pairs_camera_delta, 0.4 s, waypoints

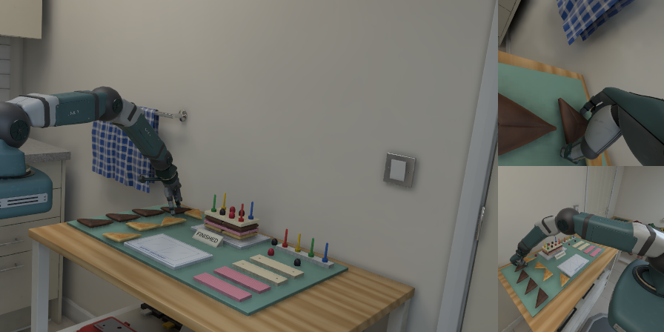R -270 159 1907, 15 98 16, 13 -18 98, 46, tips 15 5 124, 15 89 126, 6 44 74. Base. Camera 572, 10 -98 -19

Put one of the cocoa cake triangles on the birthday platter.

position x=+0 y=+2 z=+0 rotation rx=+0.1 ry=-0.1 rz=+0.1 grip=+1 thumb thumb_x=+0 thumb_y=+0 thumb_z=+1 index index_x=+0 index_y=+0 index_z=+0 middle middle_x=+0 middle_y=+0 middle_z=+0 | base forward=+0 left=+0 turn_left=+0.0
